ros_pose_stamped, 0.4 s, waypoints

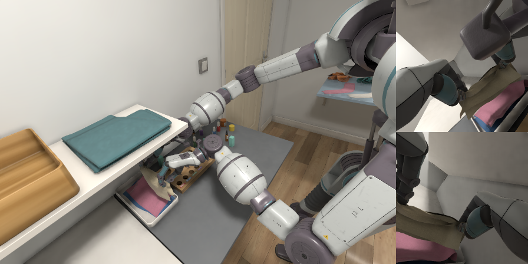R 833 74 154, 45 41 -80, 59 53 61, 0, tips 21 50 152, 25 71 154, 6 68 154. L 684 157 157, 46 41 -79, -59 -53 -62, 0, tips 20 -50 152, 31 -65 156, 6 -66 152. Base. Camera 355 606 755, 28 -78 -57, -96 -27 -9
right_pose: {position: {x: 0.8334, y: 0.0738, z: 0.1544}, orientation: {x: 0.387, y: 0.865, z: 0.293, w: 0.128}}
right_gripper: {position: 0.0000}
right_thumb: {thumb_x: 0.0213, thumb_y: 0.0500, thumb_z: 0.1515}
right_index: {index_x: 0.0247, index_y: 0.0705, index_z: 0.1544}
right_middle: {middle_x: 0.0059, middle_y: 0.0675, middle_z: 0.1540}
left_pose: {position: {x: 0.6843, y: 0.1565, z: 0.1565}, orientation: {x: -0.863, y: 0.386, z: -0.134, w: 0.298}}
left_gripper: {position: 0.0000}
left_thumb: {thumb_x: 0.0198, thumb_y: -0.0504, thumb_z: 0.1522}
left_index: {index_x: 0.0313, index_y: -0.0650, index_z: 0.1555}
left_middle: {middle_x: 0.0063, middle_y: -0.0658, middle_z: 0.1524}
base: {forward: 0.0000, left: 0.0000, turn_left: 0.000}

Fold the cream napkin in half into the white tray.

right_pose: {position: {x: 0.8821, y: 0.1137, z: 0.1547}, orientation: {x: 0.354, y: 0.877, z: 0.301, w: 0.119}}
right_thumb: {thumb_x: 0.0258, thumb_y: 0.0825, thumb_z: 0.1359}
right_index: {index_x: 0.0292, index_y: 0.0454, index_z: 0.1434}
right_middle: {middle_x: 0.0067, middle_y: 0.0557, middle_z: 0.1480}
left_pose: {position: {x: 0.7263, y: 0.1827, z: 0.1568}, orientation: {x: -0.880, y: 0.343, z: -0.119, w: 0.305}}
left_thumb: {thumb_x: 0.0263, thumb_y: -0.0847, thumb_z: 0.1360}
left_index: {index_x: 0.0277, index_y: -0.0362, index_z: 0.1414}
left_middle: {middle_x: 0.0061, middle_y: -0.0580, middle_z: 0.1484}
